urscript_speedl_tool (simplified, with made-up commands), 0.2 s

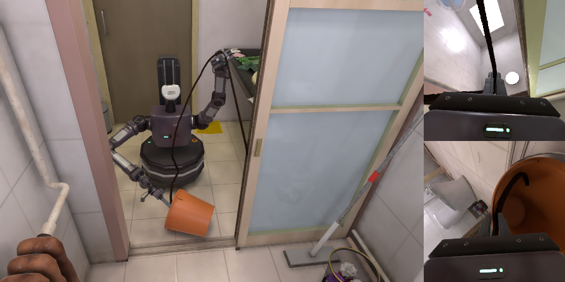R -212 1301 1176, 75 50 -42, -14 75 65, 16. L 74 382 1272, 5 -46 -89, 84 -47 29, 4. Camera 1556, 2 56 83, 100 -4 0

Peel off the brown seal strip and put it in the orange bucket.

right: speedl(in_tool([0.001, -0.002, 0.003, -0.03, -0.03, 0.00]), a=5)
right: rq_move(234)
left: speedl(in_tool([0.000, 0.000, 0.000, 0.00, 0.00, 0.00]), a=5)
left: rq_move(255)
